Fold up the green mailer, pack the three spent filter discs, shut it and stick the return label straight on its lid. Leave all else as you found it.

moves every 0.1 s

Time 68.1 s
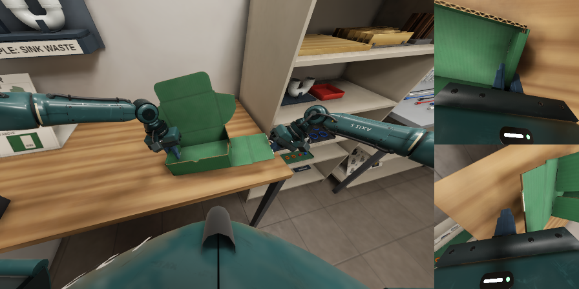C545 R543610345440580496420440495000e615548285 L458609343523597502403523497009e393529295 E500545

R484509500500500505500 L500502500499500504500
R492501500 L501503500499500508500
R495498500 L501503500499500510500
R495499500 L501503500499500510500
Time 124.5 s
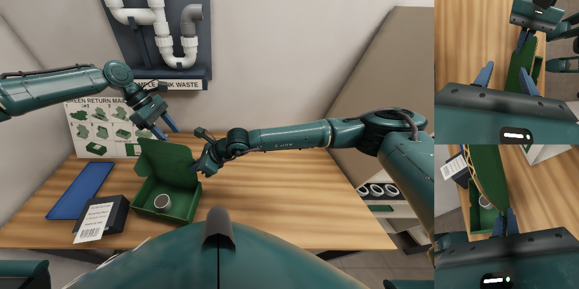C545 R475606326433573512517500598005e583546308 L462580339548587490480500402054e386529289 E500545

L499506472
L494512473
L495519474
L496525482
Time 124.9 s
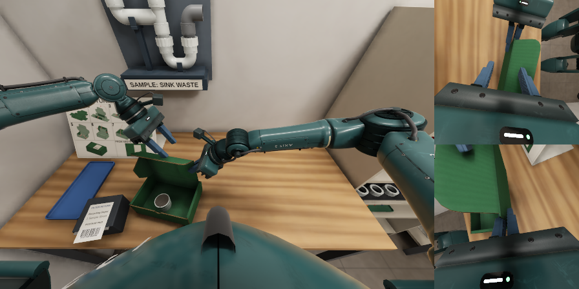C545 R475607325433573511516499599005e583546308 L461585330549587491480501402053e380531282 E500545

L498527489
L499525495
R502505505 L500521498
hold
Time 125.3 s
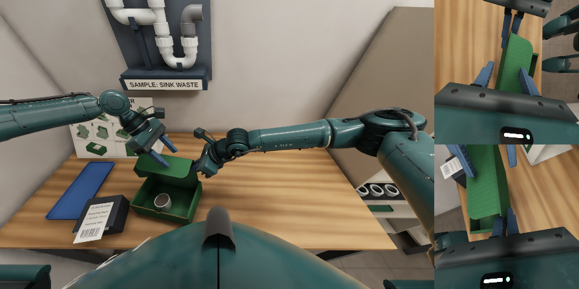C545 R475607326433573512517499599005e583546308 L460592328549587490480500402054e379534281 E500545

L499503500
L499487501
R502505501499501498512 L499476501500500501500e500487499
R502503498 L499477502501500504500
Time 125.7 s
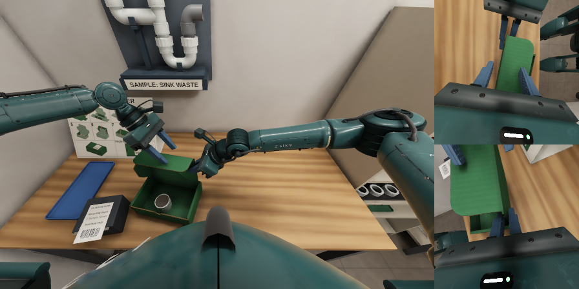C545 R475608326434574512518500598016e583546308 L460586327548587490480500402055e379532281 E500545

R503497495500501499516 L500485503502500506500
R512492492500501499500 L501490503502500508500
R523490493500500498514 L501490503502500508500
R532492500499500497500 L501490503502500508500
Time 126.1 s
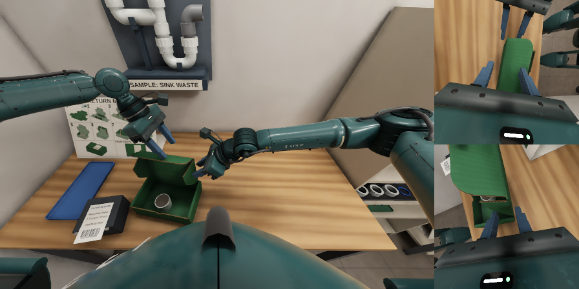C545 R482604324435575512518500598040e588544306 L461581329538592492480500402055e382528283 E500545

R535496509497500497521 L500490503502500508500
R527503521496500498500 L500491503501500508500
R516509529496500499526 L500491502501500508500
R509513532496500499500 L500495502501500505500
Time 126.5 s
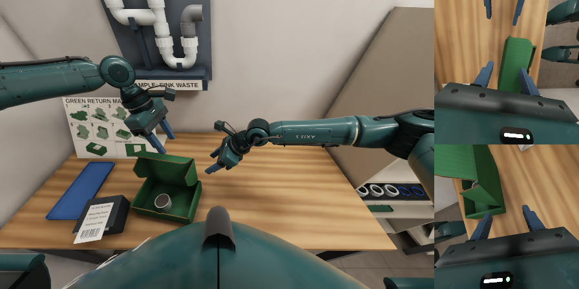C545 R492606333437577508518505598070e595543303 L461577330527596494480500402055e385523286 E500545

R504514532496499499524 L500498501
R491520529496499499500
R476524525497500500517 L500500500
R465527520497501500500
